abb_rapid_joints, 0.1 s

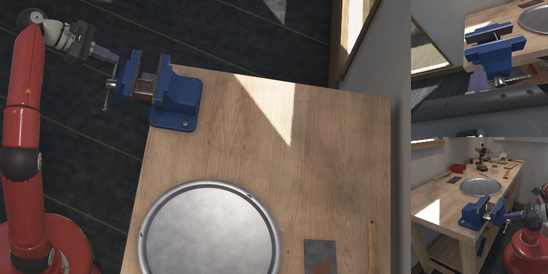R joints -44 12 9 68 -67 101 85, 489 208 989, 63 -64 -44, -71 -70 0, 0. Torso joints 195. Camera -5 -658 2435, 34 33 -88, 79 -60 8
MoveAbsJ [-43.6,12.3,8.9,67.9,-66.7,100.8,84.6], vmax, fine, tool0;
g_MoveTo 0.0;
Set_torso [194.7];

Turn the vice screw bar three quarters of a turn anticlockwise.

MoveAbsJ [-44.3,12.2,8.7,74.7,-68.9,98.4,90.9], vmax, fine, tool0;
